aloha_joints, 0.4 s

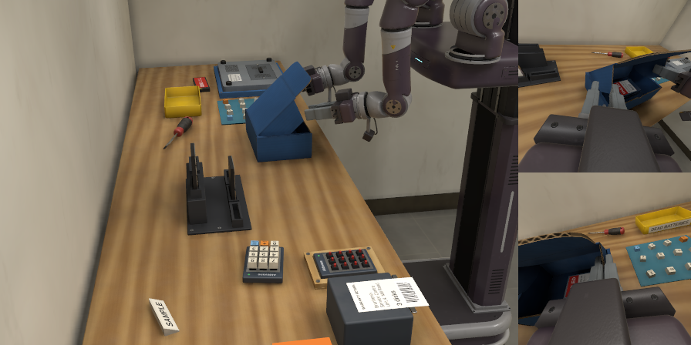R joints -19 21 91 65 18 -73 1, 500 -108 944, 97 2 -26, 1 -100 -2, 7. L joints 15 20 85 82 -43 -80 -2, 448 134 963, 84 -48 -25, -49 -87 3, 22. Torso joints 792. Base. Camera 714 1567 1496, -8 -90 -44, -100 10 -2
[0.254, 0.342, 1.476, 1.423, -0.757, -1.389, -0.042, 0.24, -0.329, 0.368, 1.595, 1.137, 0.313, -1.273, 0.011, 0.07, 0.792, 0.000, 0.000, 0.000]

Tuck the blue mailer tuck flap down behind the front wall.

[0.464, 0.547, 1.290, 1.239, -1.371, -1.446, -0.113, 0.27, -0.331, 0.376, 1.604, 1.116, 0.315, -1.268, 0.010, 0.06, 0.794, 0.000, 0.000, 0.000]
